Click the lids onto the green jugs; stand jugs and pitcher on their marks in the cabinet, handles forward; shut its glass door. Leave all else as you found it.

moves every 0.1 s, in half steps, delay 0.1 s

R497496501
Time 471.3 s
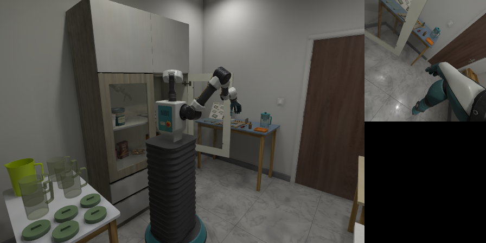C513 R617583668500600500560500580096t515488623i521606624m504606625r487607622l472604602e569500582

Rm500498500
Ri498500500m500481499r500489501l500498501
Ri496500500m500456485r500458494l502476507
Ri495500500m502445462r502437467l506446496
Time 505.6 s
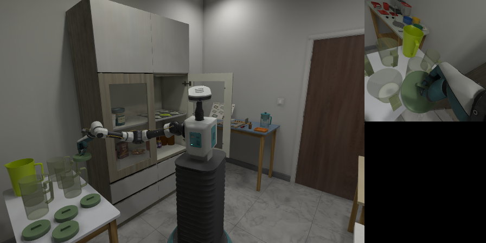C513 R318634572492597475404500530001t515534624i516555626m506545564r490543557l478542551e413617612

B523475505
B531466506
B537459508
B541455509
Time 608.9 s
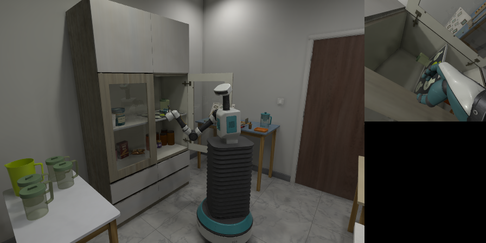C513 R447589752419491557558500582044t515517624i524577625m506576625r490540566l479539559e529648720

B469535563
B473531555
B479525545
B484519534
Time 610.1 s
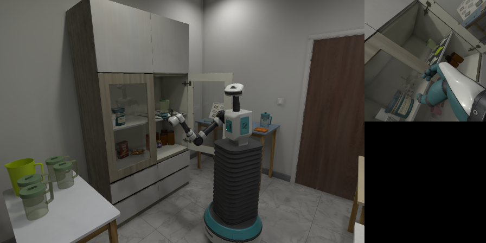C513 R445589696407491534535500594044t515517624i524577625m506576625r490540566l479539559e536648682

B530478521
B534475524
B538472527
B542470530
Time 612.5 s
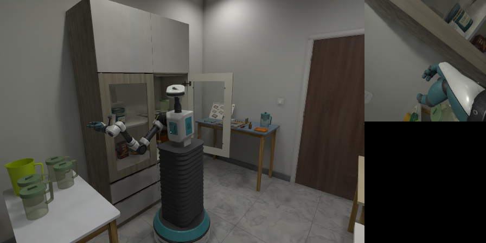C513 R323589602402492484484500599044t515517624i524577625m506576625r490540566l479539559e410648634

B508494506
hold
hold
R503498503
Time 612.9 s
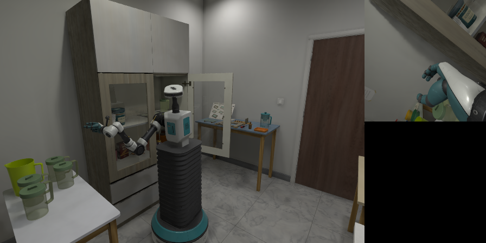C513 R320589598402492483483500598044t515517624i524577625m506576625r490540566l479539559e406649631

R495516507500494500500
R483540510500486500500
R474564518500476500500
R469580524500468500500
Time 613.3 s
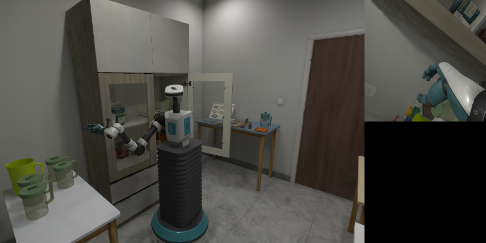C513 R318595600403491477476500597044t515517624i524577625m506576625r490540566l479539559e404651636

R469590531500464500500
R467592530500464500500
R466594527500464500500
R464596527500462500500
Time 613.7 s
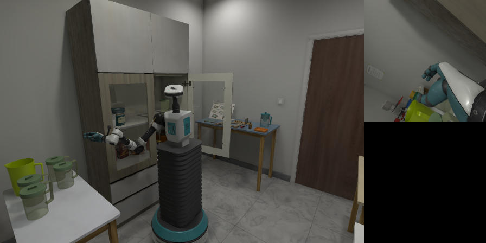C513 R311614604412491454453500588044t515517624i524577625m506576625r490540566l479539559e397657663

R464596527500462500500
R463594528502464501500
R463596528502464501500
R464594527500462500500
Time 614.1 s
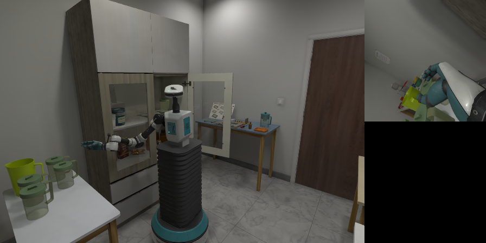C513 R303634609427491432432500573044t515517624i524577625m506576625r490540566l479539559e394654689

R464592525501464498500
R467582524501468498500
R476562518500476500500
R485540511502484501500
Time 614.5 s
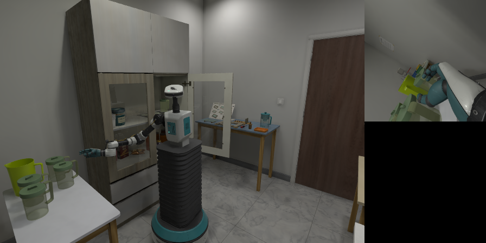C513 R296653614445491417416501555044t515517624i524577625m506576625r490540566l479539559e393650700

R494518504502492501500
hold
R504496501
hold
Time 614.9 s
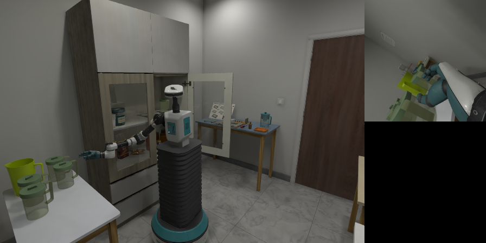C513 R295658614450491414414500550044t515517624i524577625m506576625r490540566l479539559e394650700

R503496497
R507498481
R514502460
R520504437500502500500
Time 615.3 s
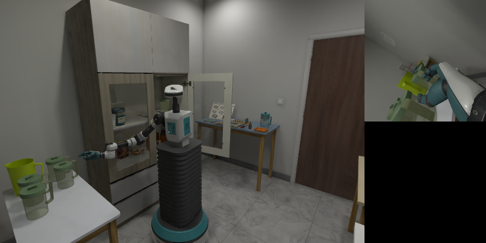C513 R296658612450491414414500550044t515517624i524577625m506576625r490540566l479539559e394651699

R521506424500504500500
R511504427
R496502438
R484500448
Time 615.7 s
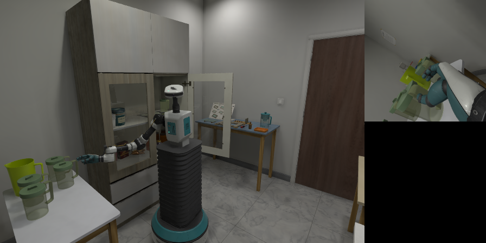C513 R298660598448491415415500552044t515517624i524577625m506576625r490540566l479539559e397658686

R478500453
R479498460
R483496467
R492496482
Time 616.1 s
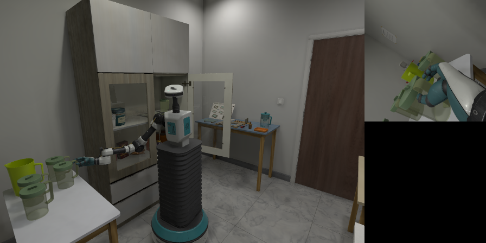C513 R293660588448491415414500552044t515517624i524577625m506576625r490540566l479539559e397658672

hold
hold
Rt500506500i500495500m500495500
hold
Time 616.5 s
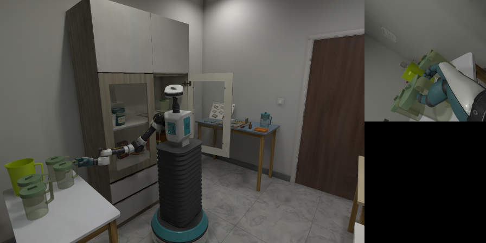C513 R292660587448491415414500552044t515517624i524576625m506576625r490540566l479539559e396657669

Ri500495500m500495500
Rt500505500i500495500m500495500
Rt500504500i500495500m500495500
Rt500504500i500495500m500495500
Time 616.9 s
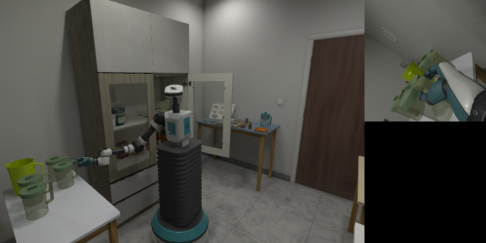C513 R292660587448491415414500552030t515524625i524569625m506569625r490540566l479539559e396657669

Rt500504500i500495500m500495500
Rt500505500i500495500m500495500
Rt500505500i500495500m500495500
Rt500505500i500495500m500494500
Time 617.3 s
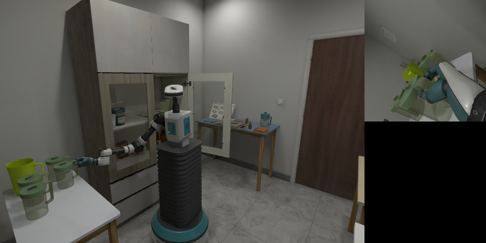C513 R292660587448491415415500552018t515530625i524563626m506563626r490540566l479539559e396657669

Rt500505500i500494500m500494500
Rt499500500i500494500m500499499
Ri500494500
Ri500494500
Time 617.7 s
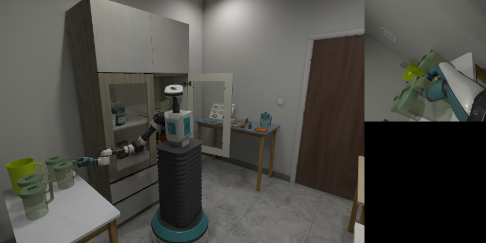C513 R292660587448491415415500552012t515532625i524556626m506560626r490540566l479539559e396657669

Rt501507498i499498499m500496499
Rt502515496i498496497m500493498r500500498l500500498
Rt502521493i498494496m499491497r500500497
Ri498493497m499490496r500500497l501500497
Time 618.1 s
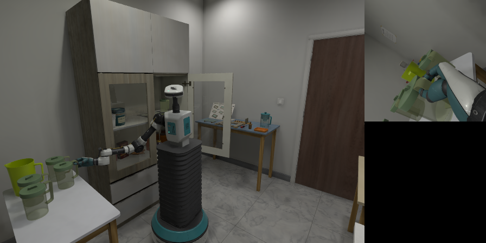C513 R292660587448491415415500552010t515532625i523554625m507560626r490540565l479539558e396657669

Rr500500497
Rr500500497l501501498
Rr500500497l500500498
hold
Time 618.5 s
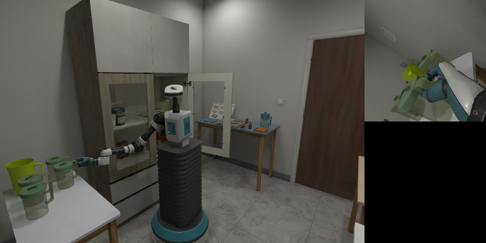C513 R292660587448491415415500552010t515532625i523553624m506560626r490540561l479540555e396657669

Rr500500497l500500498
hold
hold
R502496501r500501498l500501498
R500496500
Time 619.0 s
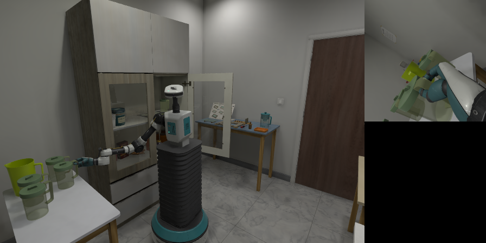C513 R292660587448491415415500552010t515532625i523553624m506560626r490540558l479540553e396657669

hold
R502494501r500502499l500501499
hold
hold
R504472501
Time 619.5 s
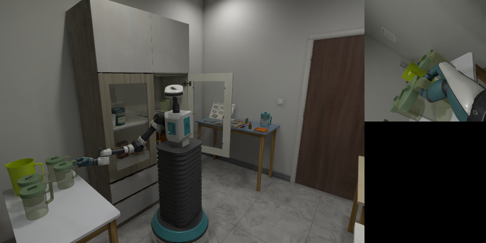C513 R292660587448492415414500552010t515532625i523553624m506560626r490542556l478542551e396657669

R506450507
R519434529
R536430551499502502500
R551416546499506502500
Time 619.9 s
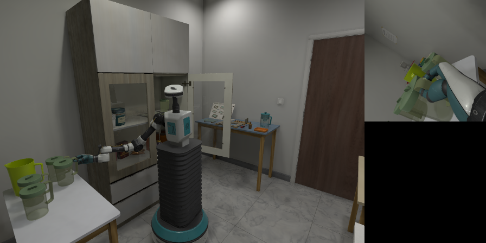C513 R293653589448492415415500552009t513532624i523552624m506561626r490542556l478542551e394656674

R556406526499508502500
R558398506500512500500
R556394494500514500500
R554390489497514501500
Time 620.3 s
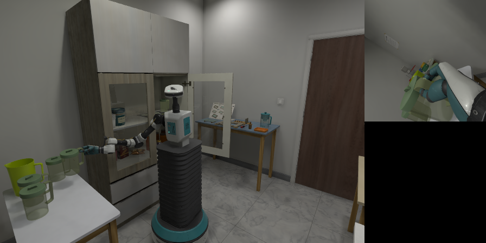C513 R303636596443492418418500557009t513532624i523552624m506561626r490542556l478542551e392653687

R551392490497514501500
R550392492497516501500
R552392493499516502500
R553392491499516502500
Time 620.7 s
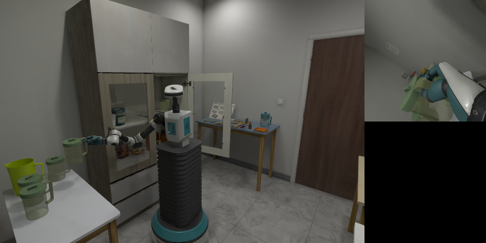C513 R313614594435492425424500566009t513532624i523552624m506561626r490542556l478542551e390652681

R553392491499514502500
R553394491499514502500
R552394493499516502500
R550398492497514501500
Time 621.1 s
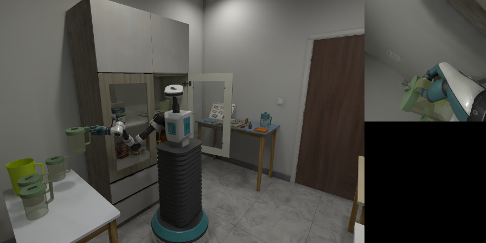C513 R323593593427492432432500573009t513532624i523552624m506561626r490542556l478542551e390651664

R546404492497514501500
R536426495499510502500
R527450498499508502500
R515474500
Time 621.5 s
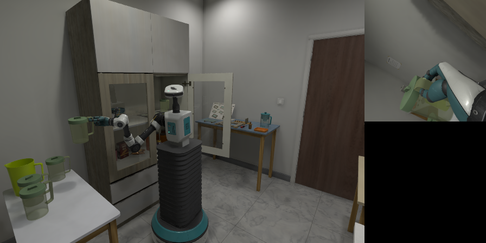C513 R332575591421492439439500579009t513532624i523552624m506561626r490542556l478542551e394647644

hold
R502496501
hold
hold
